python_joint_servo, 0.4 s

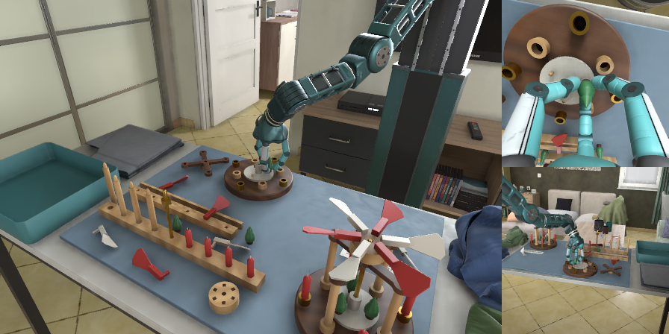R joints 20 36 44 -41 -77 -89, 520 -234 67, 1 -1 -100, 21 98 -1, 18, tips 0 -17 152, 16 9 152, -14 8 152. Torso joints 777. Base. Camera 1202 250 566, -67 -54 -52, -63 77 1
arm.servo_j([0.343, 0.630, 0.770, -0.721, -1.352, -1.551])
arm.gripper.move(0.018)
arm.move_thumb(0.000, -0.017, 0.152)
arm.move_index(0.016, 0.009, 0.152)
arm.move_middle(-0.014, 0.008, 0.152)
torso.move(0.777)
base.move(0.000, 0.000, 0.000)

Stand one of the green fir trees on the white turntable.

arm.servo_j([0.343, 0.653, 0.683, -0.731, -1.303, -1.507])
arm.gripper.move(0.003)
arm.move_thumb(0.000, -0.005, 0.146)
arm.move_index(0.000, 0.000, 0.143)
arm.move_middle(0.002, -0.001, 0.143)
